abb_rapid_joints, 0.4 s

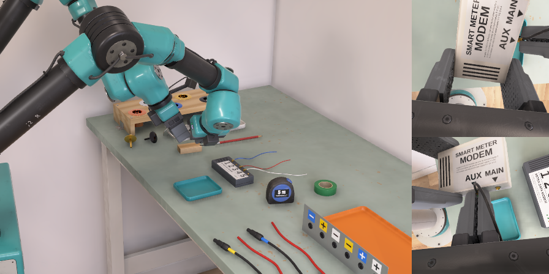R joints -12 46 85 36 54 79, 647 -15 157, -8 75 -66, 100 5 -7, 1. L joints -20 35 125 -99 25 -69, 605 34 153, 48 -4 -88, 2 -100 6, 54. Camera 128 -1616 929, 29 86 -42, 95 -31 2
T_ROB_R: MoveAbsJ [-11.8,46.2,84.9,36.4,54.0,78.7], vmax, fine, tool0;
T_ROB_R: g_MoveTo 1.3;
T_ROB_L: MoveAbsJ [-20.4,35.4,125.3,-98.5,24.6,-68.7], vmax, fine, tool0;
T_ROB_L: g_MoveTo 54.4;

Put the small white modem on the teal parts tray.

T_ROB_R: MoveAbsJ [-11.6,46.1,84.9,36.3,54.2,78.7], vmax, fine, tool0;
T_ROB_R: g_MoveTo 0.0;
T_ROB_L: MoveAbsJ [-20.4,35.3,125.3,-99.5,24.2,-68.4], vmax, fine, tool0;
T_ROB_L: g_MoveTo 44.5;
